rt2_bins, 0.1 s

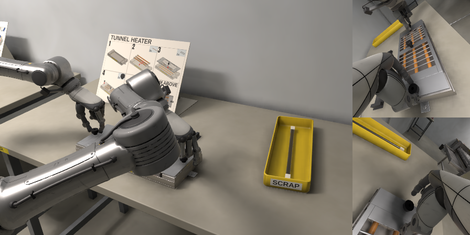R 617 -420 52, 0 1 -100, -15 -99 -1, 49, tips 11 7 134, 16 96 136, 7 47 80, -11 43 71. L 642 -65 54, 0 0 -100, -21 98 -1, 11, tips 16 -34 133, 16 -74 135, 7 -49 67, -11 -47 60. Base. Camera -98 -836 605, 76 46 -46, 48 -87 -6

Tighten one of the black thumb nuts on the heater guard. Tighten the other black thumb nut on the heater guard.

0 128 128 133 128 128 128 100 128 125 128 128 131 128 128 128 128 128 128 128 128 128 134 128 128 128 218 127 133 128 128 125 128 128 128 130 128 129 130 128 128 128
